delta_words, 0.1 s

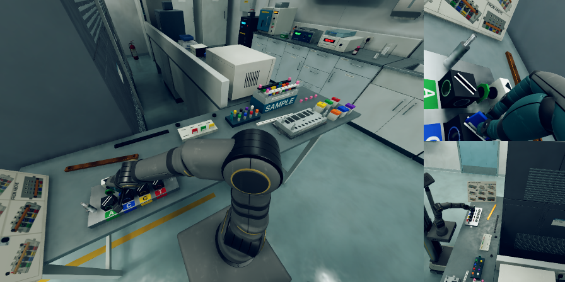R -331 506 230, -11 99 3, -93 -12 35, 0, tips 13 34 105, 14 45 106, 5 37 54. Base. Camera 584, 0 72 70, 100 0 0

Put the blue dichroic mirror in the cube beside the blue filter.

R down 6 tipaway 0t502510497i502490496m500500500 B500500500
